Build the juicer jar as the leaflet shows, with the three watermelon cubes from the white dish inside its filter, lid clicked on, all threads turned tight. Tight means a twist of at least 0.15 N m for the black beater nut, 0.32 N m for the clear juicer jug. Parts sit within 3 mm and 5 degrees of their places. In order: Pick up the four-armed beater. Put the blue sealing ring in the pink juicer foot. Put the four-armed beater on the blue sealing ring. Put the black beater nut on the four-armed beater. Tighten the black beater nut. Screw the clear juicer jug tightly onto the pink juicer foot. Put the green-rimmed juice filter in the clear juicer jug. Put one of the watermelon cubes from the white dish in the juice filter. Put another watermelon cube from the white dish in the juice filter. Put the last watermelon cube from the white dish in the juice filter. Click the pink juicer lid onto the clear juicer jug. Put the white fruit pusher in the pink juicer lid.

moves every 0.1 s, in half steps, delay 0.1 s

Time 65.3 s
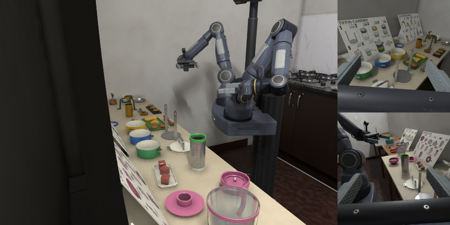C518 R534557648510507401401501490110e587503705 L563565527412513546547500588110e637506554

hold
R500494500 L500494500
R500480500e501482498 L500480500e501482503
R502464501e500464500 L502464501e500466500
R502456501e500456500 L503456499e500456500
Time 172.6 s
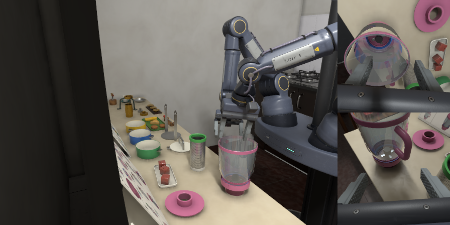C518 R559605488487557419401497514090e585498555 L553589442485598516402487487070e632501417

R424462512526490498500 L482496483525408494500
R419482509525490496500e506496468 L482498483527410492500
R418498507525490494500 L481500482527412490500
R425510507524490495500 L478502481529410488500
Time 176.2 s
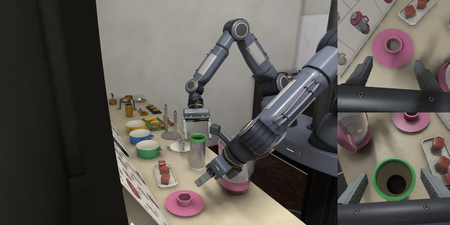C518 R531612489500579439400500500090e578504540 L528610417452576543567500574070e613516413

hold
R501500502
R501498502500500500492
hold
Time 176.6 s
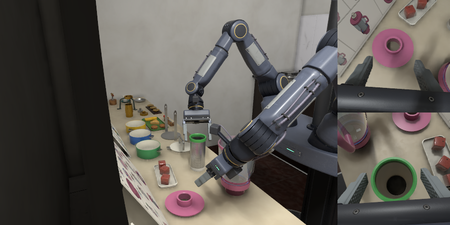C518 R531612489500579439400500500090e577504540 L528610417452576543567500574070e613516413

hold
hold
R501500502500500500492
hold
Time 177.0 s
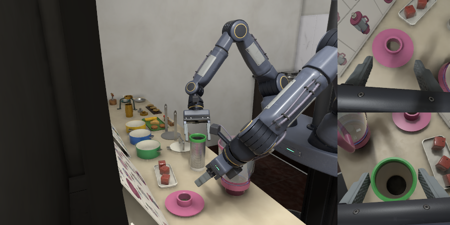C518 R531612489500579439400500500074e577504540 L528610417452576543567500574070e613516413

R503498500500500500492
R503498500
R501498502500500500492
R501498502
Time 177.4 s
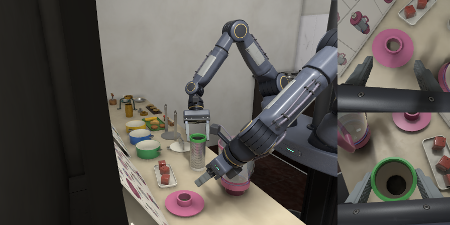C518 R531612489500579439400501500070e577504540 L528610417452576544567500574070e613516413

hold
R503492500
R503482500
R504464502
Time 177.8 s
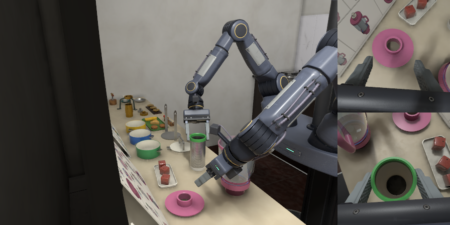C518 R531610489500579439400501500070e578503540 L528610417452576544567500574070e613516413

R507444502
R513424500498498501500
R516410498
R521402494500498500500
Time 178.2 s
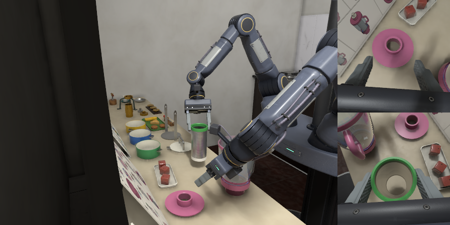C518 R533595489500579438400500499070e588496544 L528610417452576544567500574070e613516413

R524400492
R529402488500498500500
R531406482500496500500
R533414470
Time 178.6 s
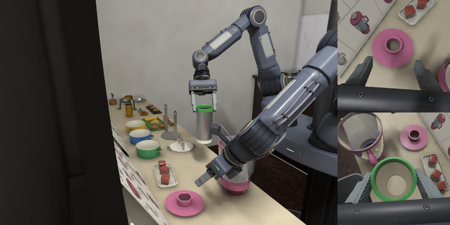C518 R540572485502579439400500497070e601490549 L528610417452576544567500574070e613516413

R537424460
R540434447500498500500e532490496
R543448435499496498500e525494484
R545466423e516498475
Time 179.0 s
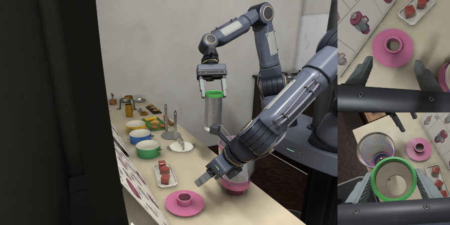C518 R548559472503579439400501496070e608487549 L528610417452576544567500574070e613516413

R547480419498498501500e512498469
R547492417498498501500
R546502418
R539510428500498500500 L501500502
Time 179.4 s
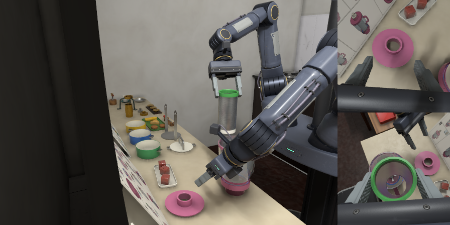C518 R556558456504579439400501495070e611487541 L528610417452576544567500574070e613516413

R532510446
R524508465
R514506482
R506502495
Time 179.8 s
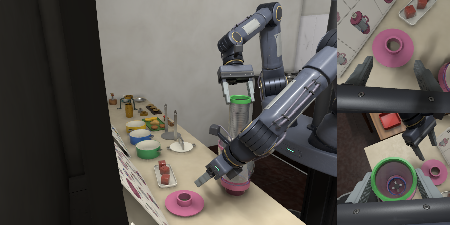C518 R561561447504579439400500494070e611488536 L528610417452576544567500574070e613516413

R503500500
hold
hold
hold
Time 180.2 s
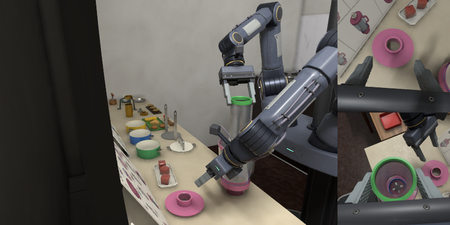C518 R561561447504579439400500494070e611488536 L528610417452576544567500574070e613516413

hold
R501498504
hold
hold
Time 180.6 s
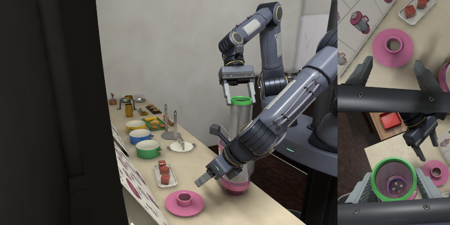C518 R561561447504579439400500494070e611488536 L528610417452576544567500574070e613516413

R500498503
hold
hold
R502502503
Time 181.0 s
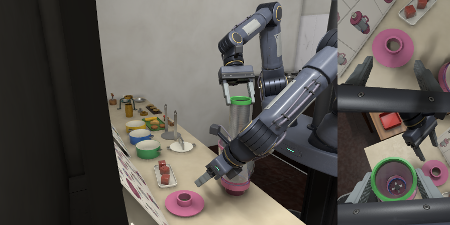C518 R561561447504579439400500494070e611488536 L528610417452576544567500574070e613516413

R502510503
R501522502
R501534502
R502548503
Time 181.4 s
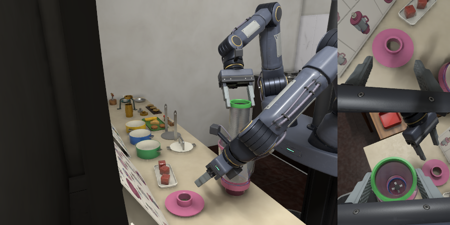C518 R561566447504579439400500494070e610489535 L528610417452576544567500574070e613516413

R502562503
R501570502
R500576503
R501580504
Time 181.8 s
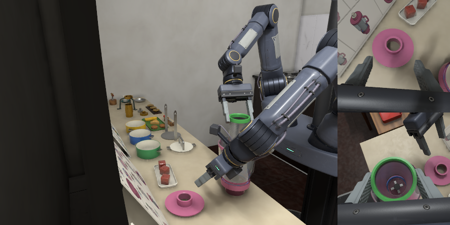C518 R561581447504579439400500494070e604491531 L528610417452576544567500574070e613516413

R502576503
R502564503
R502550503
R502536503e479516486
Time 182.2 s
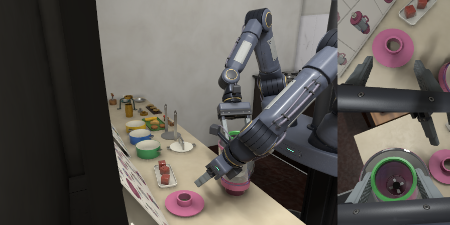C518 R561597447504579439400500494070e596495527 L528610417452576544567500574070e613516413

R501528502e483514488
R501526502e482512489
R501522502e482512493
R502516503e486510495
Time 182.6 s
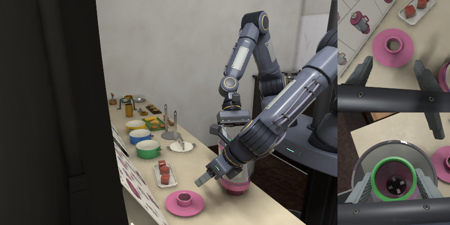C518 R561602447504579439400500494070e593498525 L528610417452576544567500574070e613516413

R502510503e490508497
R501504502e493504498
Re496502498
hold
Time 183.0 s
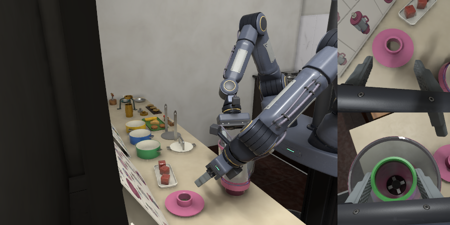C518 R561603447504579439400500494070e592499525 L528610417452576544567500574070e613516413

hold
R500500503498500501510
R500500503498500501509
hold
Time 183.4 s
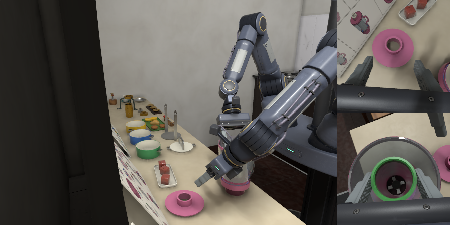C518 R561603447504579438400500494070e591499525 L528610417452576544567500574070e613516413

R501500502
hold
R501492502
R501484502
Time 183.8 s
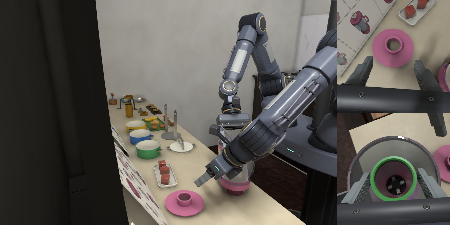C518 R561603447504579438400500494079e591499525 L528610417452576544567500574070e613516413

R501472502
R500462503
R489456506
R477456510500502500500
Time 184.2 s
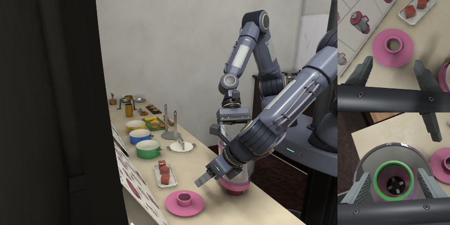C518 R559595448504579438400500494079e596496527 L528610417452576544567500574070e613516413

R458460517500506500500
R440468523500508500492
R423480528500510500500
R416490531498512501500
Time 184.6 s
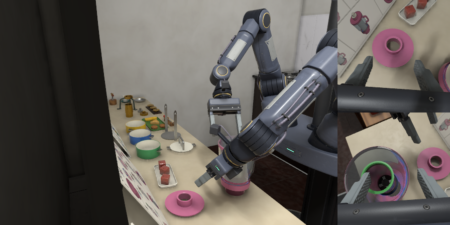C518 R547589452500579438400500500078e595495529 L528610417452576544567500574070e613516413

R416506531498512501500
R416520531498512501492
R422538526497512500500
R424552525497512500492
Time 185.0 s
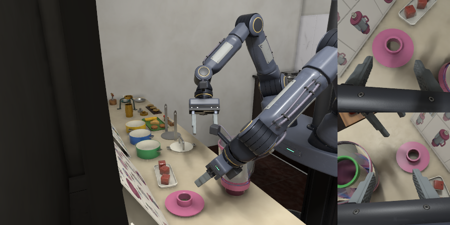C518 R527595459494578438400500509057e586501528 L528610417452576543567500574070e613516413

R427564523498512501500e444548482
R430570520498514501492
R436570518498514501500
R438570517498512501495
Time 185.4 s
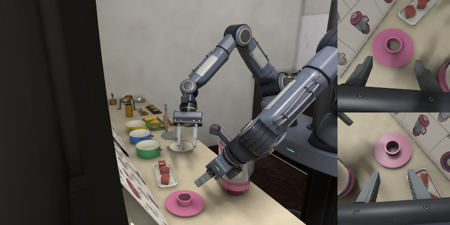C518 R512610463488577438402500519042e574512526 L528610417452576543567500574070e613516413

R440574513497512502500
R442576509497512502500
R451570505498512501500
R463560500497510500500
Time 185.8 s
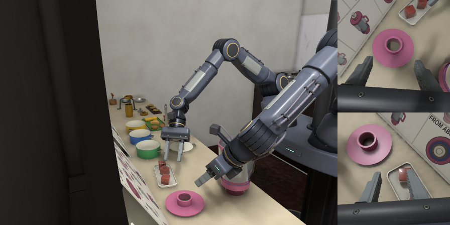C518 R500626464483576438404500527042e563526524 L528610417452576543567500574070e613516413

R476544498
R487528500498504501500
R497510500
R501502502
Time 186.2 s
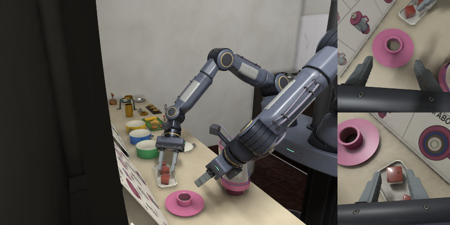C518 R497632464481576437404500529042e559532524 L528610417452576544567500574070e613516413

hold
hold
hold
hold
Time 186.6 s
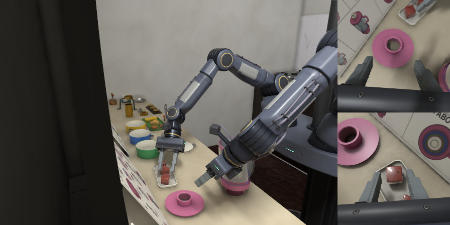C518 R497632464481576438404500529042e559532524 L528610417452576544567500574070e613516413

R502498499
hold
hold
hold
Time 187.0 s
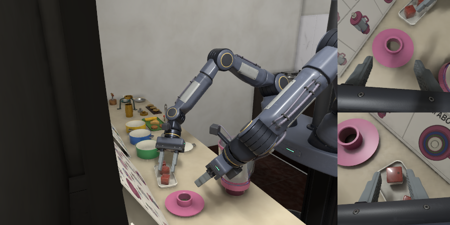C518 R497632464481576438404500529042e559532524 L528610417452576544567500574070e613516413

R502502499
R499508496
R498518494
R498524494
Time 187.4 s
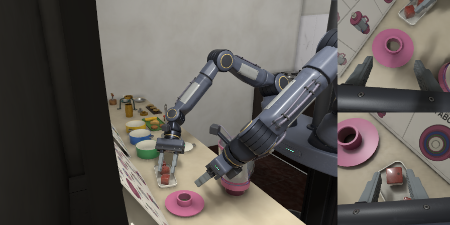C518 R497634463481576438404500529042e559534523 L528610417452576544567500574070e613516413

R500520493
R499512496
hold
hold
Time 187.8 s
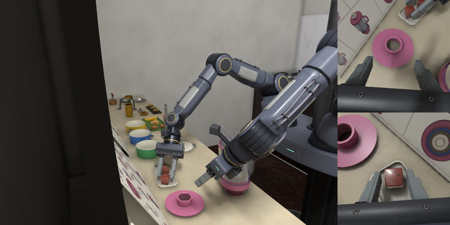C518 R496638462481576438404500529042e558537522 L528610417452576544567500574070e613516413

R501498502500500500497
hold
hold
hold
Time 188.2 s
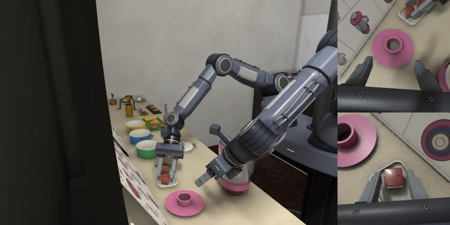C518 R496638462481576438404500529039e558538522 L528610417452576544567500574070e613516413

R503498500500500500497
hold
R502498503500500500497
hold
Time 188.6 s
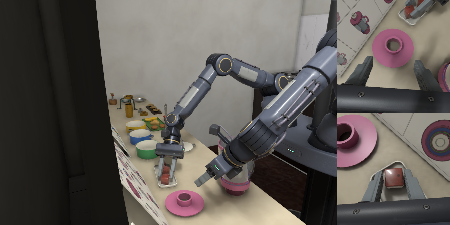C518 R496638462481576438404500529033e558537522 L528610417452576544567500574070e613516413

R501498502498500501497
hold
R501498502500500500497
hold
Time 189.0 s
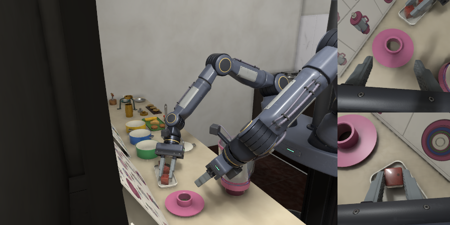C518 R496638462481576437404500529030e558537523 L528610417452576544567500574070e613516413

R503498500500500500497
R503492500
R503484500500498500497
R510468500500496500500
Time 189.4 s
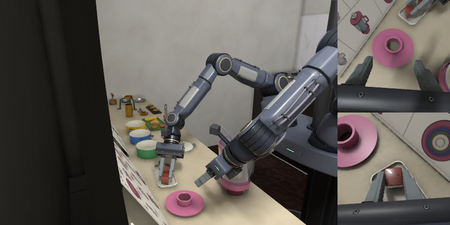C518 R496636462481576437404500529029e558536522 L528610417452576544567500574070e613516413

R518452497500496500500
R529436496501494502500
R540422493501490502500
R550418490500488500500
